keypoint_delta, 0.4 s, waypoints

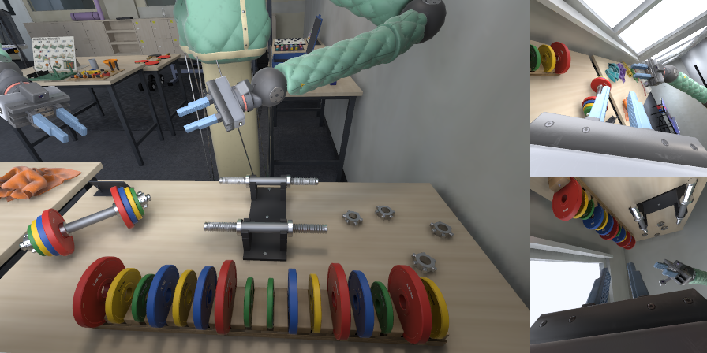R -420 222 477, 78 49 -37, 38 8 92, 30. L -184 219 519, -90 20 -38, -41 -67 62, 30. Base. Camera 1365, -2 59 80, 100 3 0

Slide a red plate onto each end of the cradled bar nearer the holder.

R539525503484487473508455455 L522527479510474469517456458 B500500500
